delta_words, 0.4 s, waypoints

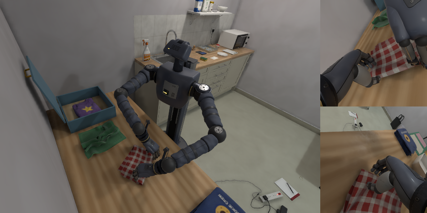R 18 850 583, -9 99 4, 93 10 -35, 34, tips 15 23 124, 21 72 125, 4 72 125, -13 72 121, -28 75 109. L -27 850 434, -14 99 3, 98 14 -15, 34, tips 15 -22 124, 21 -72 125, 4 -71 125, -12 -72 122, -27 -74 109. Base. Camera 1690, 5 62 78, 100 -9 0

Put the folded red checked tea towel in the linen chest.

R right 3 down 26 near 1 open 1t500500500i500500500m500500500r500500500l500500500 L left 1 down 26 open 1t500500500i500500500m500500500r500500500l500500500 B500500500
